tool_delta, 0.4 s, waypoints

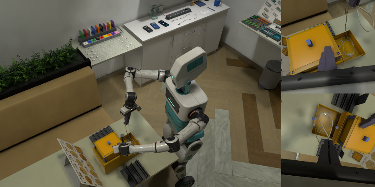R -78 1609 1231, -13 98 -12, -68 -18 -71, 3. L -130 1664 1069, -23 74 63, 94 0 34, 0. Base. Camera 1906, 1 72 69, 100 -2 0

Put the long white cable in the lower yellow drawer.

R530511645501500461497 L498500502500500500501 B500500500
